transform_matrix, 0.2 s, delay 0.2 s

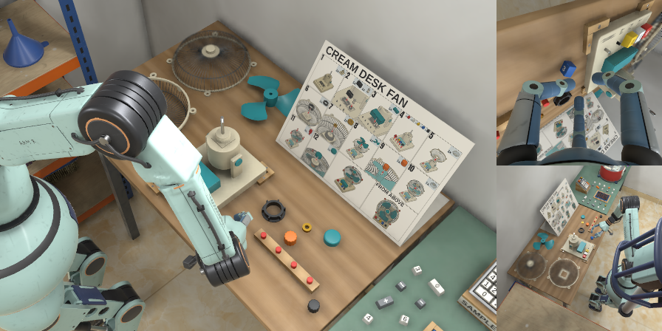R 306 -303 64, 45 54 -71, 45 55 70, 34, tips 0 -15 141, 26 16 146, -25 14 146. Base. Camera -75 -794 1168, 39 43 -81, 74 -67 0
matrix: -0.771 0.451 0.450 0.306 0.637 0.548 0.542 -0.303 -0.003 0.704 -0.710 0.064; gripper: 0.034; thumb: 0.000 -0.015 0.141; index: 0.026 0.016 0.146; middle: -0.025 0.014 0.146
base: 0.000 0.000 0.000

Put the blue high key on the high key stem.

gripper: 0.026; thumb: 0.000 -0.003 0.133; index: 0.027 0.015 0.146; middle: -0.026 0.014 0.146
